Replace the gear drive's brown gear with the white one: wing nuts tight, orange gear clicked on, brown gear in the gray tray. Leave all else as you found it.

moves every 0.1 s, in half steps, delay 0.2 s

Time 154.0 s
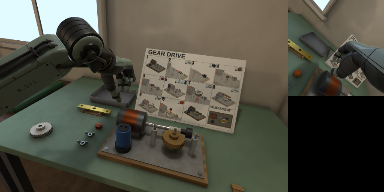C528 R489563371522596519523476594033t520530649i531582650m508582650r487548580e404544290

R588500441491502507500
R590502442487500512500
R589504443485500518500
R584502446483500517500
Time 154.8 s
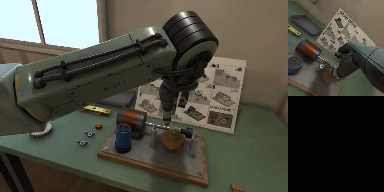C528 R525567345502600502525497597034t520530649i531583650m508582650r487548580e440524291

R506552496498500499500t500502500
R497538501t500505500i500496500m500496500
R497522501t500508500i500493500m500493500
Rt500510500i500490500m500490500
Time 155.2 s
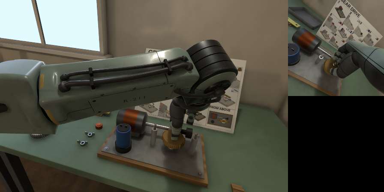C528 R528578343499600500526500597031t520532649i531582650m508581650r487548580e443522290

R499502502t500505500i500495500m500495500
Rt500502499i500499500m500499500
Rt500508497i499498499m499498498r500500499
Rt501513496i499496498m499495497r500500496
R500500500t501516495i499494498m500494497
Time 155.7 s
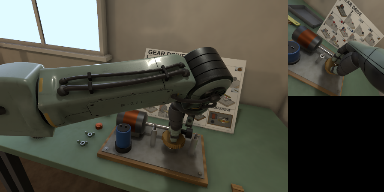C528 R528579343500600500526500597020t520536649i531575650m508575650r487548580e442522290

Rm500494498r500500496
R500484500t501515496r500500497
R499464502r500500497
R499454502t501514496r500501497
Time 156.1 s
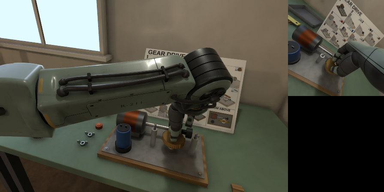C528 R528579343500600500526500597018t520538648i531575650m508575649r487549575e442522290

R499450502r500501497
R499446504
R495444507r500501497
R473456526
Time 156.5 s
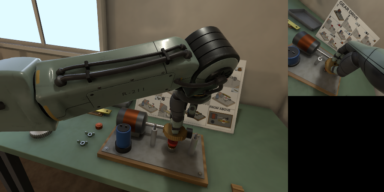C528 R528567343500600500526500597018t520538648i531575650m508575649r487550571e442521291

R445474552
R428490567r500501499
R424498572
R425500570
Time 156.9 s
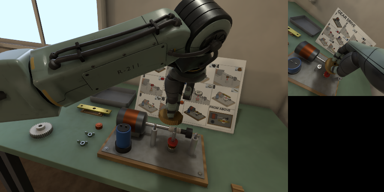C528 R517560353500600500526500597018t520538648i531575650m508575649r487551568e436526295

R425500570
R425500570
R425500570
R428500574
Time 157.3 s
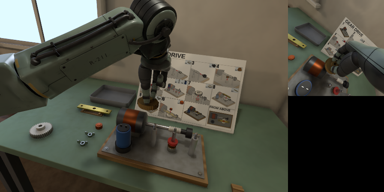C528 R503560367500600500526500597018t520538648i531575650m508575649r487551568e426531301

R433500578
R440500582
R448500588
R459498594
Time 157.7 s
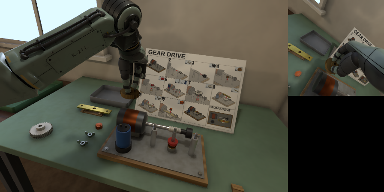C528 R487560384500600499526500597018t520538648i531575650m508575649r487551568e419533307

R466498598
R474508599
R477520596
R484546579
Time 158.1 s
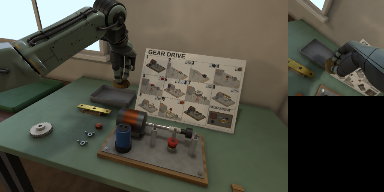C528 R478561409500600499526501597018t520538648i531575650m508575649r487551568e418528319

R487572557
R493580531
R500572511
R502548501
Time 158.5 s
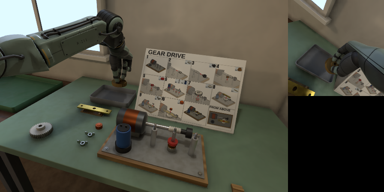C528 R474573422499600499525502597018t520538648i531575650m508575650r487551568e418523326

R501520496
hold
hold
R498520506
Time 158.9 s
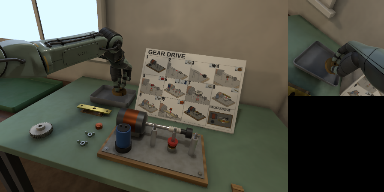C528 R475582422500600499526501597018t520538648i531575650m508575650r487551568e417524326

R497542509
R497546508
R499538504t501510497i499495498m500495498
R500524500t500503499i500498499m500498499
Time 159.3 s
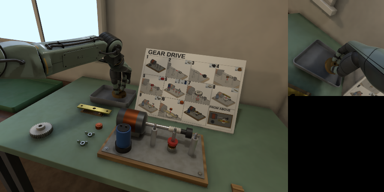C528 R474588424500600500526500597018t520538648i531575650m508575650r487551568e418523327

R500510500t500499500i500501500m500501500
R500504500
Ri500501500m500501500
R500498500t500499500i500501500m500501500
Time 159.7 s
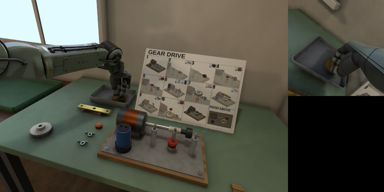C528 R474592424500600500526500597021t519536649i531576650m508576650r487551568e418522327

R500494500t500497500i500503500m500503500
Rt500493500i500506500m500506500r500499503
Rt500495500r500498507
Rr500497508
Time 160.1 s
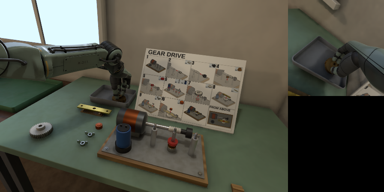C528 R474592424500600500526500597028t519532649i531579650m508580650r487551568e418522327

Rr500499507
R500494500r500500505
R499466497r500500503
R495440492500502500500
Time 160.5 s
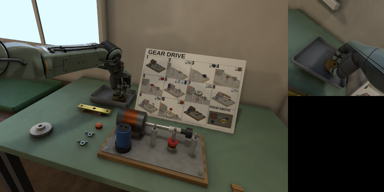C528 R474592424500600500526500597034t519530649i531582650m508583650r487549577e418522327

R479448475500504500500
R464472459500506500500
R455486449499506502500
R446492439499508502500
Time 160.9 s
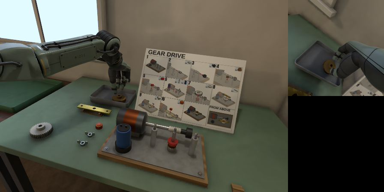C528 R470581419501600500528499596034t519530649i531583650m508583650r487548579e412529321

R438498430497510501500
R433502426497510501500
R432502424499510502500
R433502422499510502500
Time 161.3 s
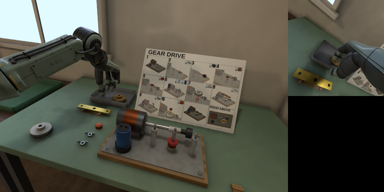C528 R459580406500600500534499594034t519530649i531583650m508583650r487548579e400541307

R435502423497510501500
R432504424497510501500
R432502424497510501500
R431502421497510501500
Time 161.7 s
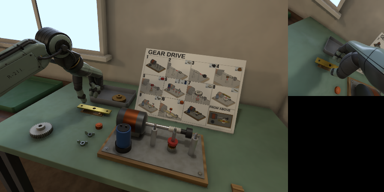C528 R442580387501600501543499590034t519530649i531583650m508583650r487548579e386548290

R433502422499512502500
R432502424499512502500
R435504427497510501500
R446516439497508501500
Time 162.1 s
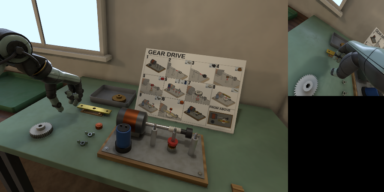C528 R429580372501600501550499587034t519530649i531583650m508583650r487548579e373551272

R461526456
R479520477499502502500
R494508493
hold
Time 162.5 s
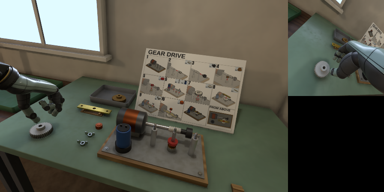C528 R419584360500600500554500584034t519530649i531583650m508583650r487548579e366550259

hold
hold
hold
hold
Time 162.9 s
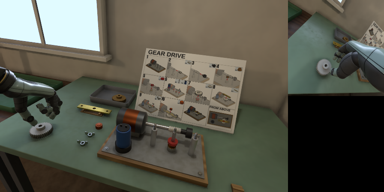C528 R418584360500600500554500584034t519530649i531583650m508583650r487548579e366550259

R483516506500508500500
R468532512500516500500
R473538509500514500500
R483536505500510500500t500502500i500499500m500498500
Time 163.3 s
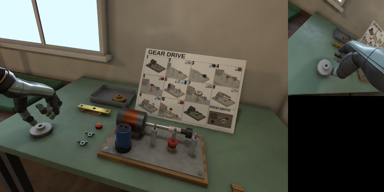C528 R416587361500600500558500581034t519530649i531583650m508583650r487548579e367549257

R493526502t500505500i500496500m500495500
R499514502t500508500i500493500m500492500
R502506501t500510500i500490500m500490500
Rt500499500i500494500m500495500
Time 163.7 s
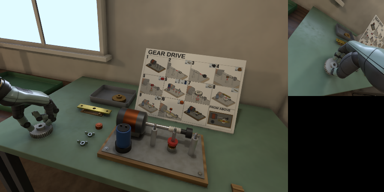C528 R413593362500600500563500578027t519533649i531580650m508579650r487548579e367549256

Rt500500499i499500500m500499499
Rt501507498i499500499m500497498
Rt501514497i499498499m500496498r500500497
Rt501516496i499494498m500494497r500500496
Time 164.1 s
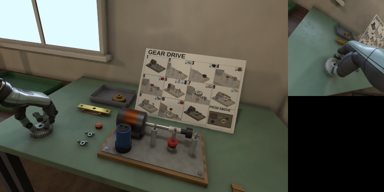C528 R413594362500600500563500578021t519535649i530575650m508575650r487548579e367549256

R500496500t501514496m499493497
R498476499r500500497
R500452500r500500497
R500428500r500500497
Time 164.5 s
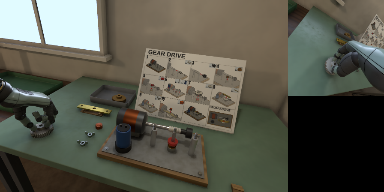C528 R413592362500600500563500578018t520538648i530575650m508575650r487548575e367549256

R502410501r500501497
R507404498
R520406497498498499500t500512497r500501497
R545422493498494499500
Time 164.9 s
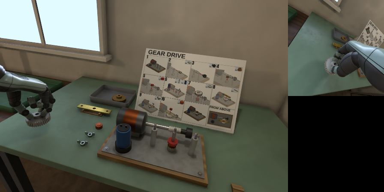C528 R414573361500600501563499578018t520538648i530575650m508575650r487549571e369550261

R572444490497492501500r500501498
R590470486499492502500
R597490485500490500500m500493498r500502499
R598498483499490497500
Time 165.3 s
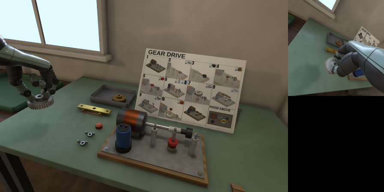C528 R425561360500600500559500581018t519538648i530575649m508575650r487550569e374551273

R597498485499490497500
R599498485500490500500
R599500485500490500500
R597500485499492497500
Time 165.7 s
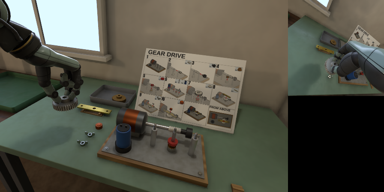C528 R450560356499600500551500586018t519538648i530575649m508575650r487552568e384550281

R598498483499492497500
R598498483501490498500
R597498485501490498500
R597500485501490498500
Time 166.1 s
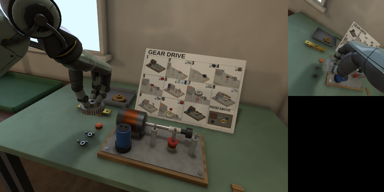C528 R470560353500600500545500589018t519538648i530575649m508575650r487552568e399546287

R597500485501490498500
R597498485500492500500
R597498485498492499500
R598498483499490497500
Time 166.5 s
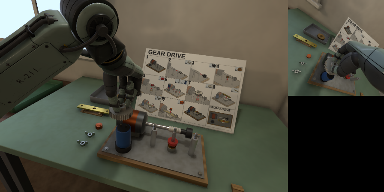C528 R492560349499600500538500593018t519538648i530575649m508575650r487552568e416540290

R597498485501490498500
R595498486501490498500
R590500486501492498500
R571512488501494496500t499513496
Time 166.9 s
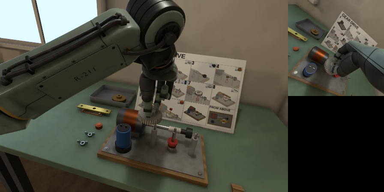C528 R516560345499600500529501596018t519538648i530575649m508575650r487552568e434528291

R548522492501496496500
R523518496
R506506500
hold
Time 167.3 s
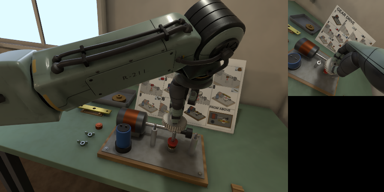C528 R528564343499600500526500597018t519538648i530575649m508575650r487552568e444520291

hold
hold
hold
R498504499500496500500
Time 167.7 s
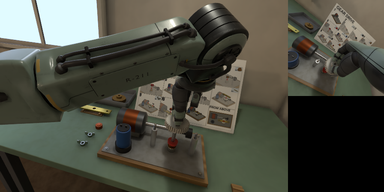C528 R528564343500600500526500597018t518538648i530575649m508575650r487552568e443521291

R497508497500494500500
R497514497500494500500
R498520499
R500524500
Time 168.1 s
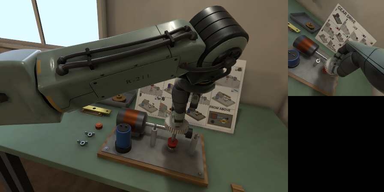C528 R528565343500600500523500597018t518538648i530575649m508575650r487552568e443521290

R500524500
R500514500
R498504499
hold
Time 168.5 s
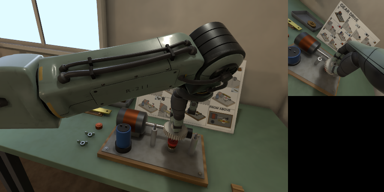C528 R528571343500600500522500597018t518538648i530575649m508575650r487552568e443521290

hold
R499514502
R499528502
R500530500
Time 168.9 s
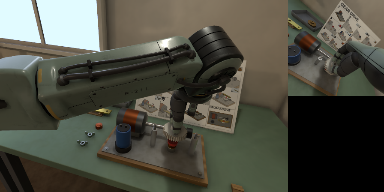C528 R528571343500600500522500597018t518538648i530575649m508575650r487552568e443521290

R500524500t501509498i500496499m500494498
R500516500t500503499i500499499m500498499
R500510500t500499500i500501500m500501500
R500504500
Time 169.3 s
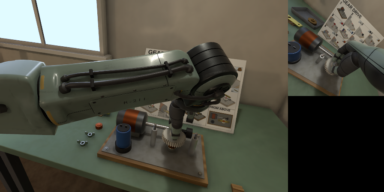C528 R528578343500600500522500597018t519537648i531575649m508575650r487552568e443521290

Ri500501500m500501500
Rt500499500i500501500m500501500
R500496500t500497500i500503500m500503500
Rt500494500i500506501m500507500r500499503
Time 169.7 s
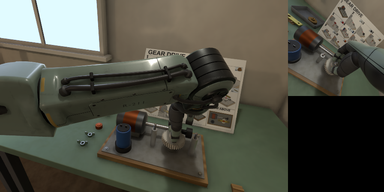C528 R528579343500600500522500597022t519536649i530576649m508577650r487552568e443521290

Ri500505500r500499506
Rt501497500i500503500m500503499r500499506
Rr500499506
R498494499r500498505
